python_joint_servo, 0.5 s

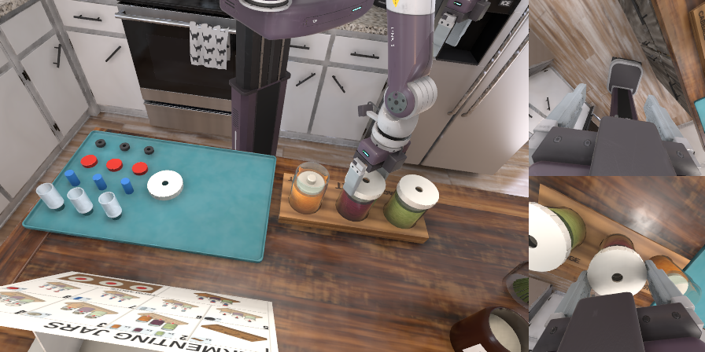R joints 6 48 27 76 0 28 5, 503 -235 135, 1 0 -100, -18 -98 0, 86. L joints -6 8 29 109 0 34 7, 385 152 300, 0 0 -100, 0 -100 0, 94. Torso joints 974. Base. Camera 664 -715 641, -46 45 -76, 63 77 8
right.servo_j([0.102, 0.842, 0.475, 1.320, -0.005, 0.495, 0.083])
right.gripper.move(0.086)
left.servo_j([-0.112, 0.140, 0.513, 1.901, -0.002, 0.589, 0.114])
left.gripper.move(0.094)
torso.move(0.974)
base.move(0.000, 0.000, 0.000)

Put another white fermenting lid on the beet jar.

right.servo_j([0.102, 0.841, 0.485, 1.322, -0.002, 0.479, 1.173])
right.gripper.move(0.077)
left.servo_j([-0.112, 0.141, 0.512, 1.900, -0.002, 0.590, 0.114])
